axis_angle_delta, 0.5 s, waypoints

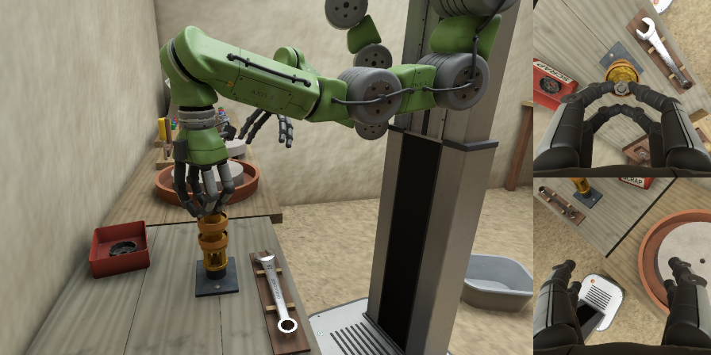R 328 -192 185, 46 34 -82, 50 -86 -9, 126, tips 18 -74 147, 18 74 147, -18 74 147, -18 -74 147. L 573 134 160, 0 0 -100, -54 84 0, 15, tips 18 14 147, 18 -17 146, -18 -7 143, -18 4 142. Base. Camera 670 680 425, -35 -87 -36, -93 37 -1

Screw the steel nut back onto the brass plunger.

right position: 0.0 0.0 0.0; rotation: 0.69 -0.54 0.48 0.1
left position: 0.0 -1.9 0.0; rotation: 0.00 0.00 -1.00 63.9; gripper: 0.1; thumb: 0.0 -1.7 -0.8; index: 0.0 2.3 -1.1; middle: 0.0 1.4 -0.7; ring: 0.0 -1.2 -0.6
base: 0.0 0.0 0.0
